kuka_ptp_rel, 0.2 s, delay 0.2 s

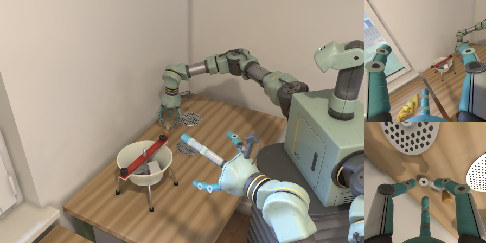R joints 69 83 -84 73 -117 84 74, 387 -680 57, 7 -9 -99, 31 95 -7, 44, tips 0 -30 146, 26 15 147, -26 15 146. L joints 64 55 -27 133 -102 52 -81, 431 99 477, 43 -90 -7, -88 -44 17, 142, tips 0 82 147, 71 -41 147, -71 -41 147. Torso joints 360. Base. Camera 627 789 1050, -16 -81 -56, -98 21 -1

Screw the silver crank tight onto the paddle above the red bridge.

R: PTP_REL {A1 -1.34, A2 -1.34, A3 -0.51, A4 -2.55, A5 1.91, A6 -1.39, A7 -1.19}
R: GRIP(44.0)
L: PTP_REL {A1 0.04, A2 -0.02, A3 -0.03, A4 0.04, A5 -0.08, A6 0.02, A7 0.08}
